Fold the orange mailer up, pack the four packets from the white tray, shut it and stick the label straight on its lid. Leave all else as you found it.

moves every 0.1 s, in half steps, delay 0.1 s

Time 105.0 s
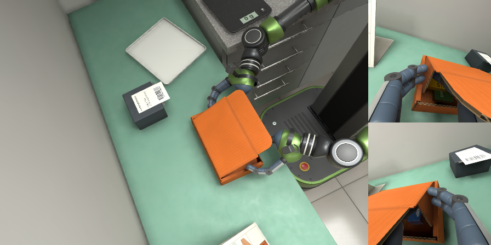C565 R500692347423537448453522586000t500490643i512504645m488510645e604642430 L523692301411537474465479591010t500513643i512488644m488484646e653642327

L567486521494480492500
L567486509491474492500m500501500
L561490481491472492500t500502501i500499500m500499500
L549484459489484493500t500501503i500500503m500503501
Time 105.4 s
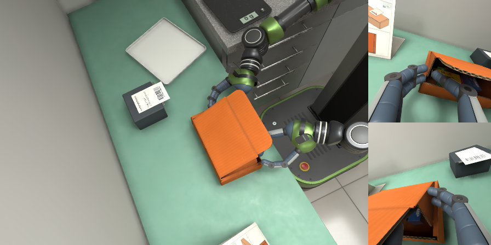C565 R500692347423537448453522586000t500490643i512504645m488510645e604642430 L533690303416540463454484587010t500513643i512488644m488486646e665638327

L541472451485506491500i500500502
L532456460483524488500t500498502i500501502
Rt500508496i500494498 L526442475481532482500t500499500i500501500m500501500
L515430493481532479500t500495498i500504499m500504499
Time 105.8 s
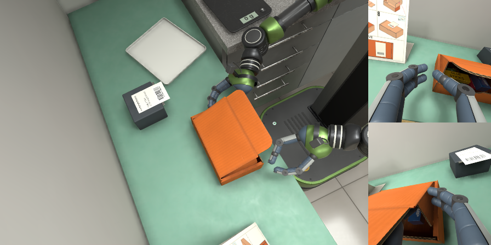C565 R500692347423537448453522586000t500490643i512504645m488510645e604642429 L540684296417541462456494589009t500514646i512488647m488488647e669636334

L501422512480530477500t500497499i500502499m500502499
L486424531482528476500t500494498i500504499m500504499
L474432551482524476500t500492497i500506498m500506498
L463444569483522475500t500502501i500499501m500499501
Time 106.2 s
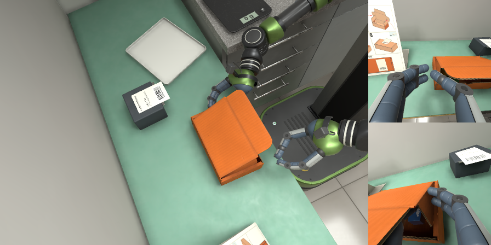C565 R500692347423537448453522586000t500490643i512504645m488510645e604642429 L540672299417548472472509596001t500509644i512491646m488491646e667636338

L454460588483520475500t500504502i500498501m500498501
Rm500500501 L449474598485518474500
L447488604484516472500
L448500603485514471500
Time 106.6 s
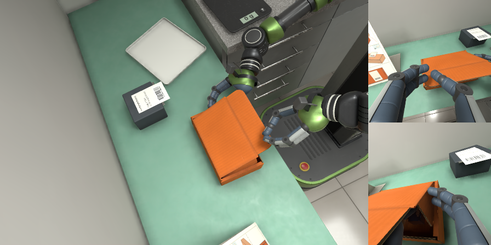C565 R500692347423537448453522586000t500490643i512504645m488511645e604642429 L533666313422557476485521597003t500511645i512490646m488491646e664639326

L450512602485512471500
Rt500504498i500497499 L457520591487510470500
Rt500500501i500499500 L466522580487510470500
R502502503t500499500i500502500m500502500 L478518560490508475500
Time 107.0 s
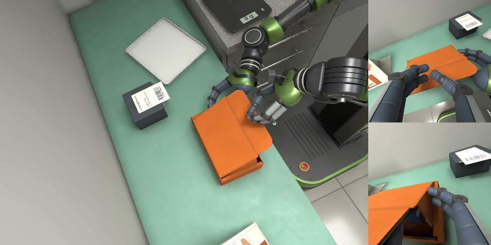C565 R500692347423537448453522586001t500490643i512505645m488511646e604642430 L525668329431568475496531595004t500511645i512490646m488490646e650643317

R508500504t500498500i500503500m500503500 L490510536495506484500
R526496508501502502500t500497499i500504500m500505500
R555490516504506502500t500497500i500504500
R577486524507514502500t500497500i500504500
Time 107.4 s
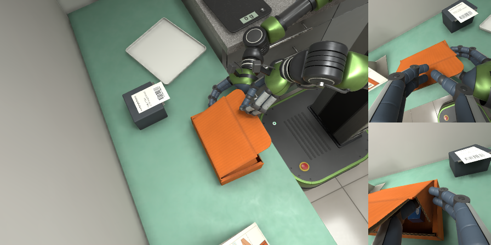C565 R502692347422537449454521586007t500487643i512508645m488514646e605642430 L522670335437573475502534594004t500511645i512490646m488490646e640644317

R583484529510520500500t500497501i500508500m500502500
R565486541511524501500t500497502i500508501m500502501
R536490556513526500500t500497502
R497496565513520497500t500490501i500511501m500509501
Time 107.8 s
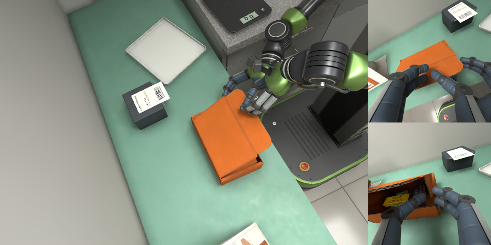C565 R514690353417539460464516592016t500483645i512515646m488517646e613638442 L523670335437573475502534594004t500511645i512490646m488490646e640644317

R463500567517510492500t500482500i500518500m500517500
R436502562520500487500t500476500i500524500m500524500
R418500554523492480500t500480500i500521500m500521500
R407498544523486474500
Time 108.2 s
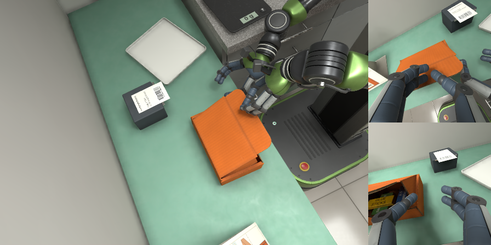C565 R508690364417546468469509595055t500463646i512535647m488535647e619636440 L523670335437573475502534594004t500511645i512490646m488490646e640644317

R401494529524480472500
R404492516521476468500 L500500500
R415490505514470469500
R430486494505468471500
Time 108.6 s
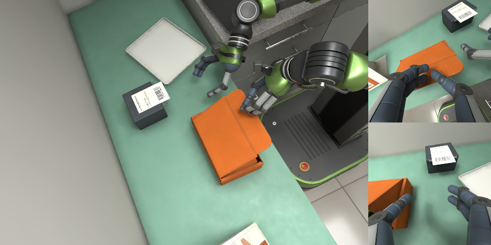C565 R492689368430562466459503591072t500455645i512544646m488544647e609642426 L523670335437573475502534594004t500511645i512490646m488490646e640644317

R443482481499464473500
R455478464496462475500
R464476444493460475500
R477476422493460478500
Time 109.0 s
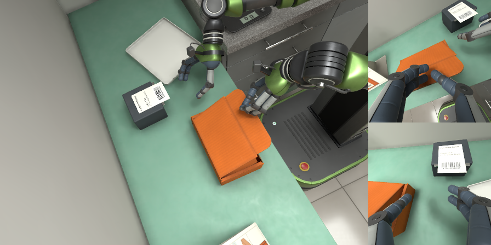C565 R482687364448572453442511581072t500455645i512544646m488544647e588645420 L522670335437573475502534594004t500511645i512490646m488490646e640644318

R490478399491458479500
R505482382494458482500
R518488373495458481500
R530494368498460481500 Lt500501500
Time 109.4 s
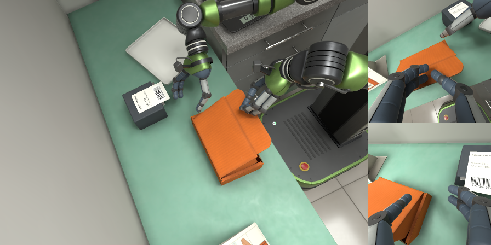C565 R481684347470575440427522564072t500455645i512544646m488544647e570643415 L522670335437573475502534594004t500511645i512490646m488490646e640644317

R538502369501460482500
R543510373504462479500
R547520381506462478500
R543522399507466480500
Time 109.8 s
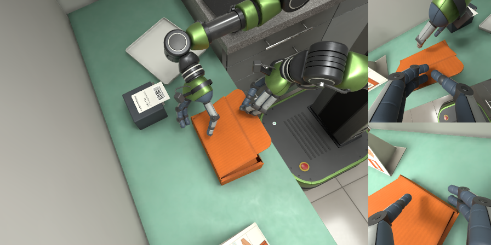C565 R487685325493577437417530547072t500455645i512544646m488544647e556639406 L522670335437573475502534594004t500511645i512490646m488490646e640644317

R531516436505478486500
R517506469502488493500
hold
R504498499 Lt500500501
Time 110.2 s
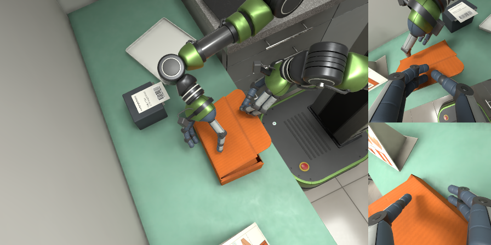C565 R492688314507579439414536537072t500455645i512544646m488544647e547633397 L522670335437573475502534594004t500512645i512490646m488490646e640644317

hold
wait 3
R500500500
hold
Lt500500499
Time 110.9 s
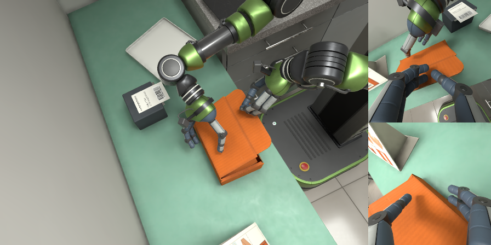C565 R492688314507579439414536537072t500455645i512544646m488544647e547633397 L522670335437573475502534594004t500511646i512490646m488490646e640644317

hold
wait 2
R511512501505500509500 L523532510494500512500
R521526501508500517500 L542568518490498526500
R530534502512500526500 L558604523486498534500
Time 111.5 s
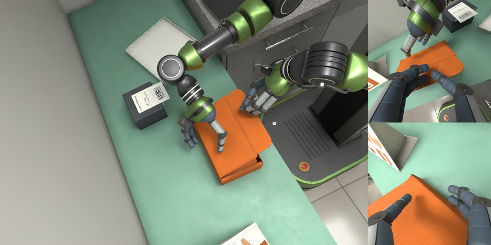C565 R492688314506579439414535537072t500455645i512544646m488544647e547633397 L523671335436572475502534594004t500511645i512490646m488490646e641644317

R530532502514500532500 L561620524485500537500t500501501
R523522500512500529500 L556622520487500535500
R513514500509500521500 L546616517487502535500
L530604512487502535500
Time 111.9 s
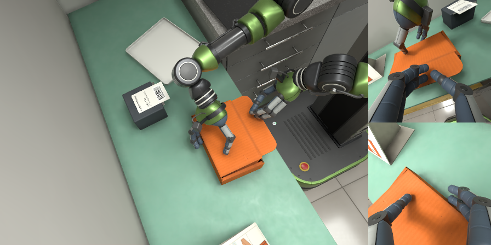C565 R497694315493583445410518539072t500455645i512544646m488544647e555637399 L531689339424556468493542591003t500510645i512490646m488490646e655641310

L512588506486502534500
R500498503499500496500 L492566499489502529500t500503501
R500496503495500491500 L474538492491502525500
R498490504491500479500m500498500 L468498492495502516500
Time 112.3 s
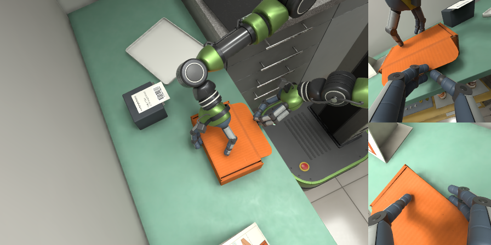C565 R497695315490584447409514539073t500455645i512544646m488546647e557638399 L534703339414538465485547587004t500510645i512490646m488490647e655641307

R495488506488500471500m500496500 L473466491t500499500
R495486506485500464500m500493500 L475438494t500499500
R496486508484500459500m500488500 L472426494i500499502
R497486510484502459500m500484500 L470428493500500500500m500496502
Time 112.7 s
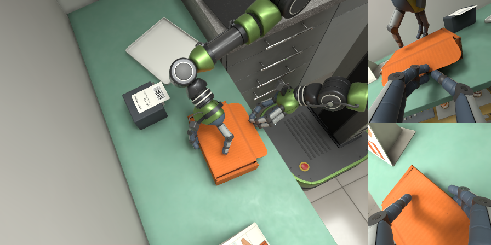C565 R495693315501581442411528537078t500455645i512544646m488555646e551635398 L530701338412531465482548586003t500512646i512491646m488493645e654641308

R497488510486502463500m500480500 L467436490502500496500t500499499
R501492507490502475500m500478499 L466450488505500486500i500498501m500495502
R502494506495502484500m500478499 L469464489509500475500t500498499i500498501m500495502
Rm500480499 L471480492514500466500
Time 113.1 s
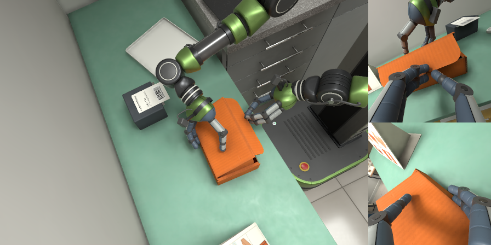C565 R494691315517574435419548534076t500455645i512544646m488551646e543631396 L526691336413534465483547587003t500511645i512491646m488492646e655641310

Rm500483499 L475494494517500459500t500500501m500496502
L478502494518500458500t500501500
Rm500489499 L481508495518500458500t500501500m500499500
L488506497514500469500i500497502m500502499
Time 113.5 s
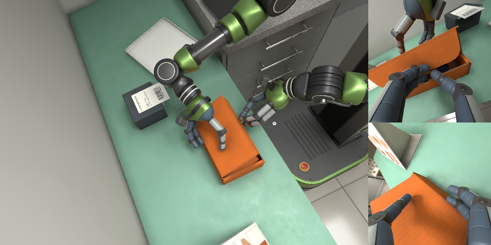C565 R494691316518573434420550534070t500455645i512544646m488540646e542631396 L522690335422554468492543590005t500511646i512491646m488488648e650643314

Rm500492499
Rm500493499 Lm500502499
R506498501m500494499 Li500496502
Rm500495499
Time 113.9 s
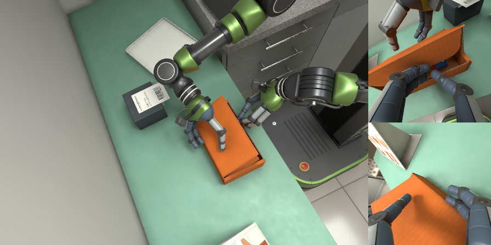C565 R494691316518573434421550534070t500455645i512544646m488539646e543631396 L521691334430565471497538593004t500511645i512492646m488489647e645644316

Rm500496499 Li500495502
Rm500497499
R508500501503498508500m500498500 L502500503502498493500
R517504499509492521500m500498500 L510502513508494481500i500494502
R522508498514490532500m500499500 L515504516510492477500
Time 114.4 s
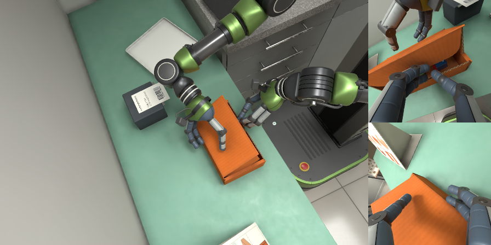C565 R495691316518573435420550534070t500455645i512544646m488540646e543631396 L521691334430566472498538593004t500511645i512491646m488490647e645644316

R520508497515494536500m500499500 L517506515508494481500
R519510498515498536500m500499500 L521504514
R516514498514500535500m500499500 L529500515
R515518496514500535500m500499500 L540492519
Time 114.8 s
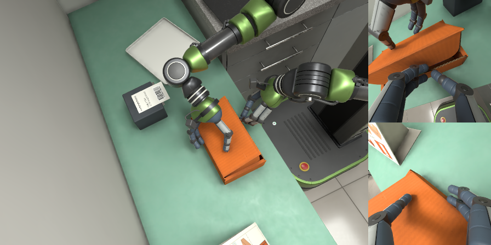C565 R497692315506580441411531533071t500455645i512544646m488542647e550635398 L524693337439574472498534594005t500511645i512489647m488490647e642644317

R512520496514500535500m500499500 L550486522i500499500
R510518497513500533500m500500501 L550480522i500503499
R508516497511500527500m500501500 L543472520
R504512499507500519500 L531474514i500503499
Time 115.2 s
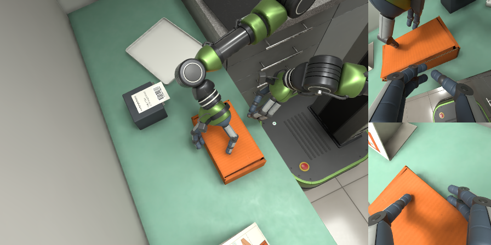C565 R498694315491584447407512534072t500454645i512544646m488543647e557638399 L531691340439574472498534594006t500511645i512487648m488490647e648643314

Rt500500501 L516482508
hold
Rm500501500
R502510499502502503500
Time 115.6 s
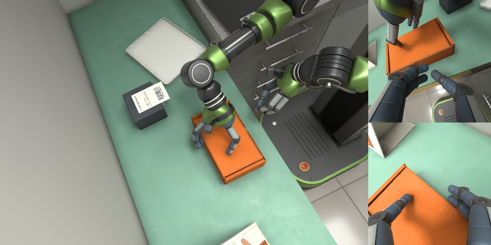C565 R498695315485584449406504534072t500454645i512544646m488543647e559638400 L534688342439574472498533594005t500511645i512489647m488490647e650642313

hold
L503498500
R502504499t500501501
R497476502
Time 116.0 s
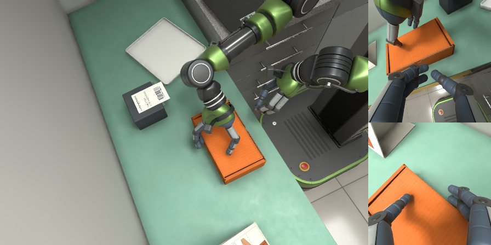C565 R498695315485584449406504535073t500454646i512544646m488544647e559638400 L534688342439574472498533594005t500511645i512490647m488490647e650643313

R492446506i500499500
R488432517t500504499i500497500m500497500
R488438534t500507499i500494500m500494500
R485456559t500501499i500497500m500497500
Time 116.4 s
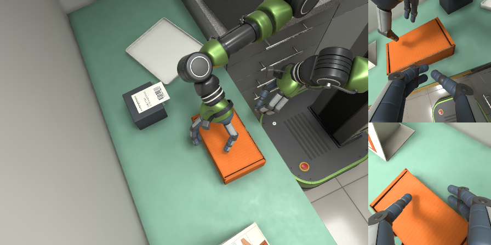C565 R496687316483585450406503535069t500457646i512543646m488543647e560639400 L534688342439575473498533594005t500511645i512490647m488490647e650643313

R481468583t500502500i500498500
R477476604t500506500i500495500m500496500
R475480608t500505500m500495500
R484486581t500504500i500495500m500495500
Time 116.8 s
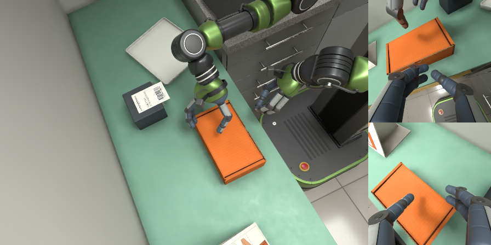C565 R493682330483585449406502535060t500462645i512538647m488539647e561640405 L535687342439574473498533594005t500511645i512490647m488490647e650642313

R491492545t500503500
Rt500508499i500495499m500495499
Rt500502500i500498500m500498500
Rt500499500i500500501
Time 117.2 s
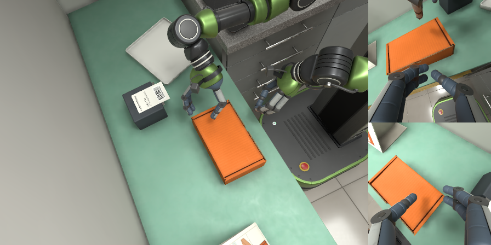C565 R491681338483585449406503535049t500468645i512533646m488534646e562641408 L534688342439574472498533594005t500511645i512490647m488490647e650643313

Ri500502500m500501500
R496502505503498508500t500502500i500499500m500499500 L495498486504496495500t500502500i500498500m500498500
R489508519507494522500t500507499i500495499m500496499 L482494461510488487500
R482512529511492534500t500504500i500495500m500495500 L470488438517480479500t500503500i500497500m500497500
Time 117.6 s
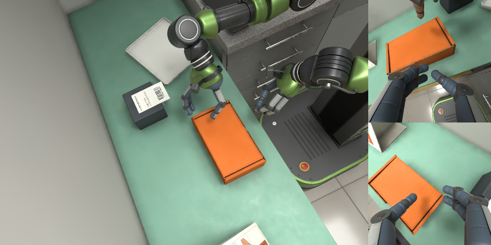C565 R491681338482585450406500535050t500467645i512534646m488533646e562641408 L534688341441576473498533595006t500512645i512489647m488489647e650643313

R478516534513490543500t500500501i500499500m500500501 L463486423520476474500
R477516536515490546500t500503500i500498500m500498500 L460486419522476473500t500504500i500496500m500496500
R478518537515490546500t500503500i500497500m500497500 L461486417524476472500
R477518538515490546500t500505500i500496500m500495500 L461486417524474472500t500504500i500496500m500496500
